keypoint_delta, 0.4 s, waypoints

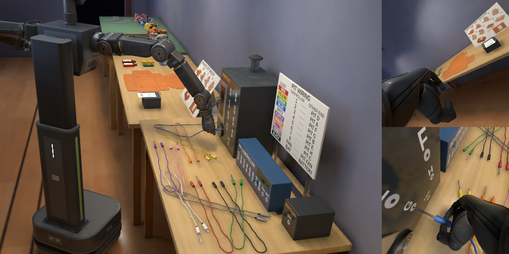R 165 897 1911, 25 76 60, 16 58 -80, 2, tips 14 28 90, 16 47 91, 5 38 53, -8 36 47, -19 35 42. L -867 746 2509, 25 94 24, -69 35 -64, 13, tips 14 -21 91, 14 -58 91, 5 -37 62, -9 -34 56, -18 -33 50. Base. Camera 994, 2 42 91, 100 -5 0

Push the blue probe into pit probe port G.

R495500499499503496497498503t502507497i502493496m500500499r500500501l500500500 L501500500496501497502498503t500500500i500500500m500500500r500500499l500501499 B500500500
